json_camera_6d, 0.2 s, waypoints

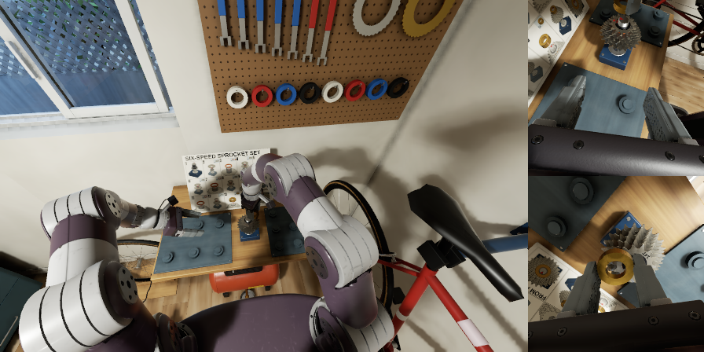R -44 155 829, 0 69 72, -46 64 -61, 41. L -252 184 748, 72 26 65, 34 68 -65, 72. Base. Camera 845, 0 -70 -71
{"right": {"position": [-0.044, 0.155, 0.829], "rotation": [0.889, 0.332, -0.314, -0.457, 0.642, -0.615], "gripper": 0.041}, "left": {"position": [-0.252, 0.184, 0.748], "rotation": [0.611, -0.684, -0.398, 0.336, 0.680, -0.652], "gripper": 0.072}, "base": [0.000, 0.000, 0.000]}

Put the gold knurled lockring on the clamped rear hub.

{"right": {"position": [-0.066, 0.165, 0.825], "rotation": [0.965, 0.192, -0.178, -0.262, 0.696, -0.668], "gripper": 0.035}, "left": {"position": [-0.251, 0.183, 0.749], "rotation": [0.615, -0.682, -0.396, 0.332, 0.680, -0.654], "gripper": 0.072}, "base": [0.000, 0.000, 0.000]}
